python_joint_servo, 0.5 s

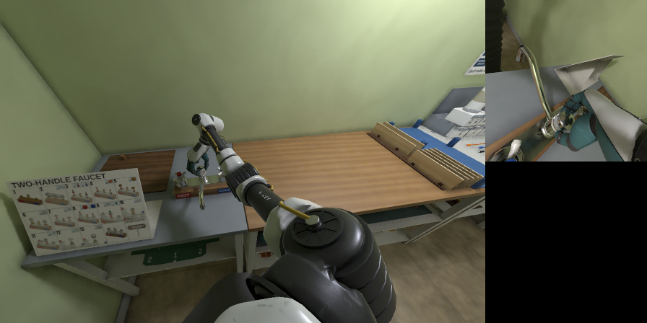R joints 51 23 57 54 -107 -81, 559 -335 144, 0 0 -100, 17 99 0, 33, tips 15 23 125, 24 72 125, 6 70 125, -10 40 66, -21 39 60. Torso joints 440. Base. Head -48 42. Camera 51 -66 689, 49 -55 -67, -74 -67 0
arm.servo_j([0.893, 0.405, 0.990, 0.944, -1.875, -1.409])
arm.gripper.move(0.033)
arm.move_thumb(0.015, 0.023, 0.125)
arm.move_index(0.024, 0.072, 0.125)
arm.move_middle(0.006, 0.070, 0.125)
arm.move_ring(-0.010, 0.040, 0.066)
arm.move_little(-0.021, 0.039, 0.060)
torso.move(0.440)
base.move(0.000, 0.000, 0.000)
head.move(-0.837, 0.733)

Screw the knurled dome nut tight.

arm.servo_j([0.608, 0.461, 1.449, 0.885, -1.594, -0.701])
arm.gripper.move(0.014)
arm.move_thumb(0.017, 0.038, 0.121)
arm.move_index(0.023, 0.063, 0.123)
arm.move_middle(0.006, 0.065, 0.123)
arm.move_ring(-0.010, 0.040, 0.062)
arm.move_little(-0.020, 0.039, 0.055)
head.move(-0.835, 0.733)
